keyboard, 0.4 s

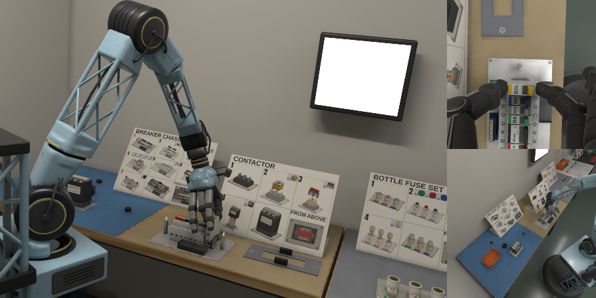R 28 566 1386, 35 93 -14, -38 0 -92, 38, tips 0 -32 175, 30 98 175, 0 29 177, -30 94 177. Base. Camera 680, 2 23 97, 99 -11 0

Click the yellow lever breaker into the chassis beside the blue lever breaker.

> a6 f1 w5 q1 x15
